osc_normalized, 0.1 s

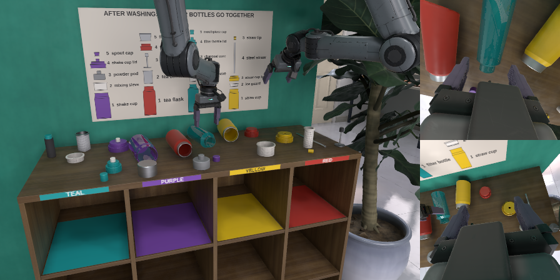R 413 -269 1184, 70 -2 -71, -3 -100 0, 94. L 473 14 1009, 12 2 -99, 17 -99 0, 81. Base. Camera -744 362 1354, 91 -27 -32, -29 -96 0

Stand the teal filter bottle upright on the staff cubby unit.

[0.000, 0.000, 0.000, 0.000, 0.000, 0.000, -1.00, 0.001, 0.002, -0.011, 0.000, 0.000, 0.000, -0.72, 0.000, 0.000, 0.000]
